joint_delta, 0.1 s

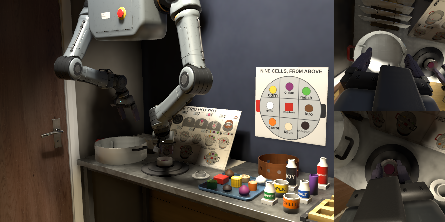R joints -15 25 -71 89 32 -22 14, 191 -12 97, 55 36 -75, 54 -84 0, 42. L joints -43 -8 15 125 -19 -61 3, 246 285 218, 34 0 -94, 0 -100 0, 94. Torso joints 770. Base. Camera -1078 -1147 540, 74 66 -15, 66 -75 -3

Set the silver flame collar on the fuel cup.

R489541530575473409517521 L500500500500501500500500
